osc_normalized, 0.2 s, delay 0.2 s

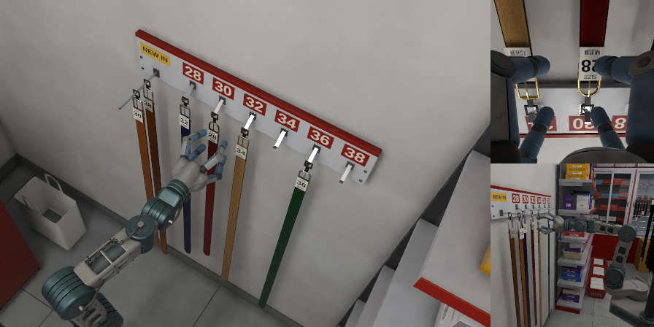R 636 345 1254, 86 51 0, -36 61 71, 77, tips 0 -48 157, 48 0 157, 0 48 158, -48 0 158. Base. Camera 201 -415 2443, 34 46 -82, 87 -49 9

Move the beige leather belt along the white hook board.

[0.166, -0.077, 0.000, 0.000, 0.000, 0.000, 0.05, 0.000, 0.000, 0.000, 0.000, 0.000, 0.000, 0.000, 0.000, 0.000, 0.000, 0.000, 0.000, 0.000, 0.000, 0.000]
